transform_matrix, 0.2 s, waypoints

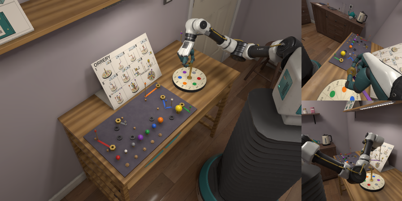R 452 -325 999, -24 18 -96, 58 81 1, 13, tips 19 27 107, 19 65 108, 6 45 63, -10 43 56, -22 42 51. Base. Camera 560 770 1902, 7 -66 -75, -99 -11 0
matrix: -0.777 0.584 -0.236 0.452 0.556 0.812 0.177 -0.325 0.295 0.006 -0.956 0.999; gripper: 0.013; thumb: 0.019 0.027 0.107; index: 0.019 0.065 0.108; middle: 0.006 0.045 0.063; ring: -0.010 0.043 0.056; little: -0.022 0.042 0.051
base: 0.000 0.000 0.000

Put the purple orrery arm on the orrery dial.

matrix: -0.777 0.584 -0.235 0.451 0.557 0.812 0.175 -0.325 0.293 0.005 -0.956 1.000; gripper: 0.000; thumb: 0.021 0.047 0.097; index: 0.021 0.046 0.097; middle: 0.006 0.044 0.063
base: -0.015 -0.030 0.029
